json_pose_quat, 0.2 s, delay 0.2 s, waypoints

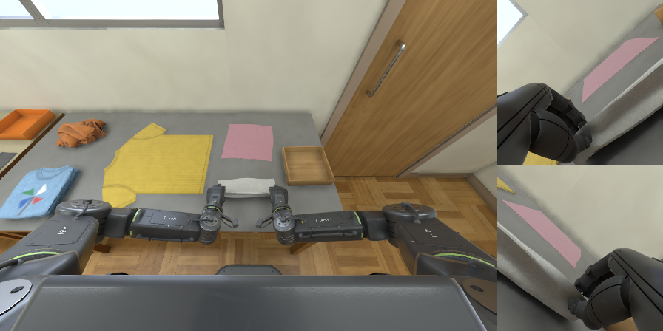R 425 -97 819, 46 0 -89, 89 0 46, 0, tips 14 37 102, 18 49 105, 3 48 104, -11 45 102, -24 46 92. L 425 108 820, 46 0 -89, -89 0 -46, 0, tips 14 -38 102, 17 -50 105, 4 -51 105, -11 -47 102, -23 -48 92. Base. Head 0 54. Camera 126 0 1446, 58 0 -81, 0 -100 0
{"right": {"position": [0.425, -0.097, 0.819], "rotation": [0.167, 0.686, 0.688, 0.165], "gripper": 0.000, "thumb": [0.014, 0.037, 0.102], "index": [0.018, 0.049, 0.105], "middle": [0.003, 0.048, 0.104], "ring": [-0.011, 0.045, 0.102], "little": [-0.024, 0.046, 0.092]}, "left": {"position": [0.425, 0.108, 0.820], "rotation": [0.166, -0.686, 0.689, -0.165], "gripper": 0.000, "thumb": [0.014, -0.038, 0.102], "index": [0.017, -0.050, 0.105], "middle": [0.004, -0.051, 0.105], "ring": [-0.011, -0.047, 0.102], "little": [-0.023, -0.048, 0.092]}, "base": [0.000, 0.000, 0.000], "head": [0.001, 0.950]}

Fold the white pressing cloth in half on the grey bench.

{"right": {"position": [0.401, -0.098, 0.807], "rotation": [0.171, 0.685, 0.687, 0.170], "thumb": [0.014, 0.043, 0.099], "index": [0.017, 0.043, 0.102], "middle": [0.003, 0.047, 0.104], "little": [-0.023, 0.047, 0.092]}, "left": {"position": [0.402, 0.107, 0.809], "rotation": [0.168, -0.686, 0.688, -0.168], "thumb": [0.014, -0.044, 0.099], "index": [0.017, -0.044, 0.102], "middle": [0.004, -0.049, 0.104], "little": [-0.023, -0.049, 0.092]}}
